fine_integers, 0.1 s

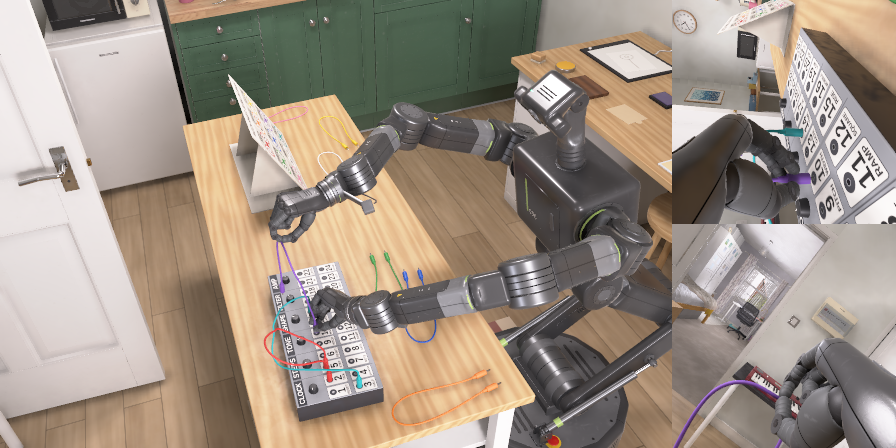R 771 17 325, 63 12 -77, 75 14 64, 0, tips 18 40 107, 19 52 109, 7 45 63, -10 43 56, -22 41 51. L 717 55 89, 65 -18 -74, 7 98 -18, 3, tips 15 -35 124, 24 -54 126, 7 -53 125, -10 -43 56, -22 -42 51. Base. Camera 915 1067 1213, -20 -75 -63, -95 30 -6
77135,1739,32451,16571,20074,7337,0,1756,3980,10715,1898,5186,10858,661,4476,6275,-1034,4279,5585,-2183,4138,5086,71712,5504,8879,-19,24142,-2542,307,1470,-3526,12447,2390,-5409,12587,679,-5256,12542,-1048,-4282,5581,-2222,-4199,5087,0,0,0

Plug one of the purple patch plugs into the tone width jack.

77157,1757,32441,16572,20079,7328,52,2038,6126,9159,2423,3261,9292,658,4457,6339,-1053,4310,5569,-2140,4137,5079,71671,5498,8681,0,24171,-2524,0,1652,-5108,11938,2152,-4492,12223,594,-4470,12141,-1067,-4300,5567,-2148,-4136,5051,1,0,-2
